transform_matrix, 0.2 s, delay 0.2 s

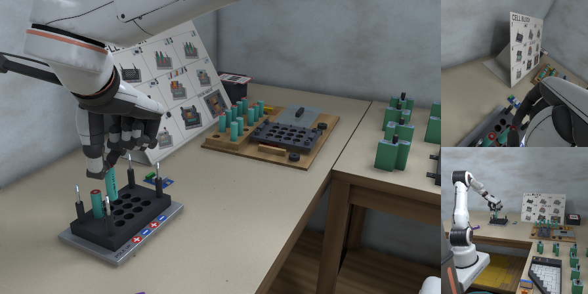R 674 94 127, 12 3 -99, 35 -94 1, 2, tips 25 50 155, 26 82 157, 9 64 89, -14 60 80, -31 60 72. Base. Camera 173 497 469, 51 -74 -44, -83 -56 0
matrix: 0.930 0.349 0.119 0.674 0.348 -0.937 0.030 0.094 0.122 0.014 -0.992 0.127; gripper: 0.002; thumb: 0.025 0.050 0.155; index: 0.026 0.082 0.157; middle: 0.009 0.064 0.089; ring: -0.014 0.060 0.080; little: -0.031 0.060 0.072
base: 0.000 0.000 0.000

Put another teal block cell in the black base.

matrix: 0.930 0.349 0.113 0.673 0.347 -0.937 0.038 0.111 0.119 0.004 -0.993 0.102; gripper: 0.000; thumb: 0.026 0.058 0.152; index: 0.027 0.075 0.153; middle: 0.010 0.064 0.089; ring: -0.014 0.060 0.079; little: -0.030 0.059 0.072
